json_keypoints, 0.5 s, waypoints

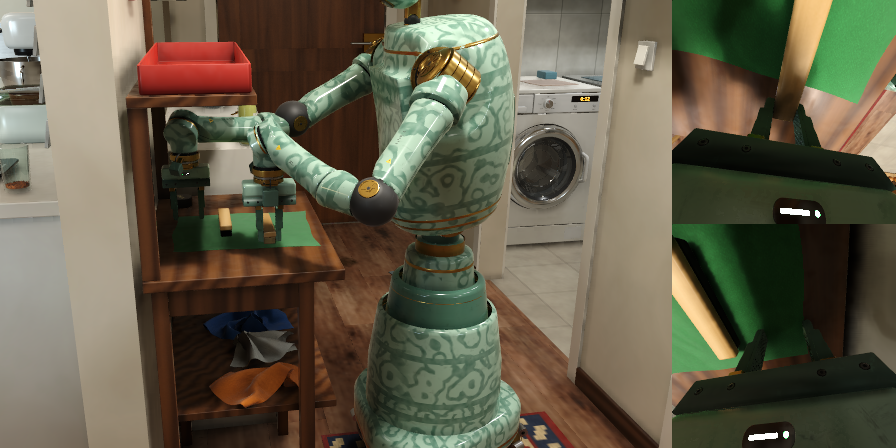R 625 -58 804, 0 1 -100, 100 0 0, 50. L 449 174 820, 1 0 -100, -100 -1 -1, 27. Base. Camera 572 1622 1324, -17 -93 -31, -98 18 0
{"right": {"points": [625.1, -59.7, 924.4, 589.6, -58.6, 804.5, 659.7, -58.3, 804.3]}, "left": {"points": [448.0, 174.9, 939.6, 425.6, 174.1, 819.4, 472.6, 174.5, 819.8]}, "base": [0.0, 0.0, 0.000]}

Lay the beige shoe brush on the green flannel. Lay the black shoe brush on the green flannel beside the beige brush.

{"right": {"points": [625.4, -59.8, 924.0, 590.3, -58.9, 804.0, 660.3, -58.5, 804.0]}, "left": {"points": [472.5, 112.0, 937.0, 454.6, 111.7, 816.9, 491.7, 111.7, 817.1]}, "base": [0.1, -0.1, 0.000]}
